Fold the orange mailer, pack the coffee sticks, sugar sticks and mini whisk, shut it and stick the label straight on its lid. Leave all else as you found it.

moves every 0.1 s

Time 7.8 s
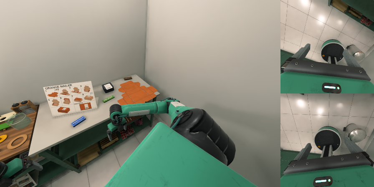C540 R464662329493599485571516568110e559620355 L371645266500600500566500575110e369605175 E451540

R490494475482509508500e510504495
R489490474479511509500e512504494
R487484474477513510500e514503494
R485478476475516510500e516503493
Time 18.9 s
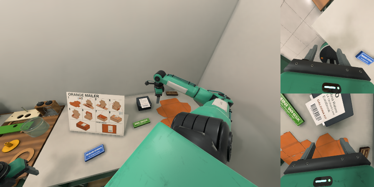C540 R539638396500600500501500600082e612595338 L375645266500600500563500577057e369606175 E451540

R533510538 L528499497500491500460
R534511539 L528499497500491500463e500501503
R534511540 L528500497500491500500e497495503
R534510540 L528499496500492500500e499500504
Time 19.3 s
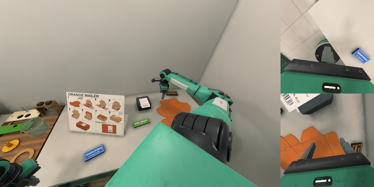C540 R554644413499600499501501600082e611593339 L387645265500600500552500585000e369607176 E451540

R534510540 L529499496500492500500e500502505
R534511540 L529500496500491500500e498497507
R532510539 L528499497501491500500e499498508
R531510538 L527499497501492499500e500500509
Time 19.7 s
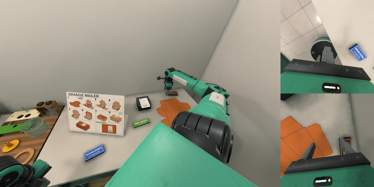C540 R568649431499600499501501600082e607587346 L400645264499600500540500592000e369607178 E451540

R529508534 L525500497500493499500e498497510
R527506531 L522500497500494500500e498497510
R522505527 L519499497500494500500e500501509
R517504520500500499500 L514499497500496499500e500500507
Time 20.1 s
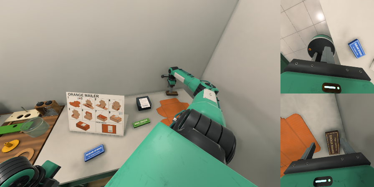C540 R580652446499600500502500600082e597588354 L410645263499600500531500595000e368606182 E451540

R510503511 L509499498500497499500e499498505
R504500504 L504500498e499498504
L502500498500500500500
hold
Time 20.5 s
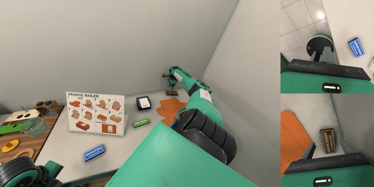C540 R583653449500600499502501600082e593590356 L412645263500600500528500596000e368606183 E451540

L500499498
hold
hold
L500499498
hold
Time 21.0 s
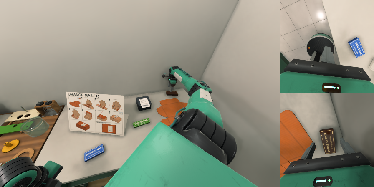C540 R583653449500600500502500600082e593590356 L412644263500600500528500596000e368605183 E451540

hold
R500505498
R500514498
R499525499
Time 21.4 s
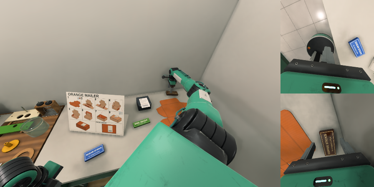C540 R583658450500600500502500600082e592592357 L412644263500600500528500596000e368605183 E451540

R499532499501500500500
R499528499
R500518498
R500508498
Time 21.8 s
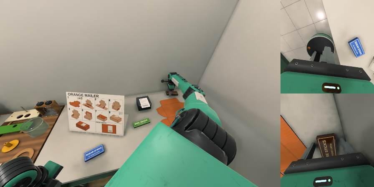C540 R583669450500600500502500600082e587597357 L412644263500600500528500596000e368605183 E451540

hold
hold
R501498498500500500460
R501498498500500500460
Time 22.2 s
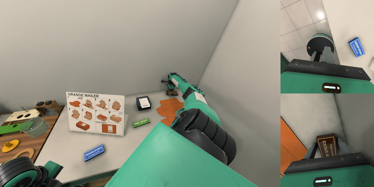C540 R583669450500600500502500600059e586597357 L412644263500600500528500596000e368605183 E451540

R500498498500500500460
R500498498500500500490
R500498498500500500490
R500498498500500500490
R500498498500500500490
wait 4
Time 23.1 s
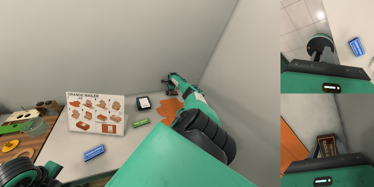C540 R583669450500600500502500600054e586597357 L412644263500600500528500596000e368605183 E451540

R500489498
R499478497
R493470487501500500500e527482491
R486467476
